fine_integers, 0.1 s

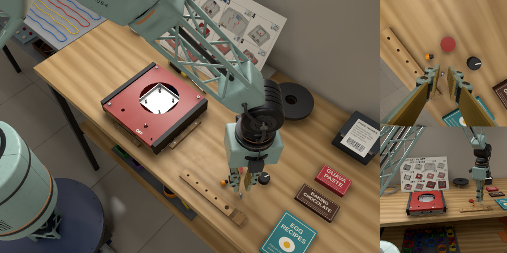R -161 -774 53, -5 0 -100, -1 -100 0, 21. Base. Camera -534 -585 947, 54 -6 -84, -12 -99 0
-16072,-77413,5291,-31382,120,848,2095,0,0,0

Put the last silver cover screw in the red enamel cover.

-16097,-77397,4968,-31384,370,795,2095,-13,0,-1
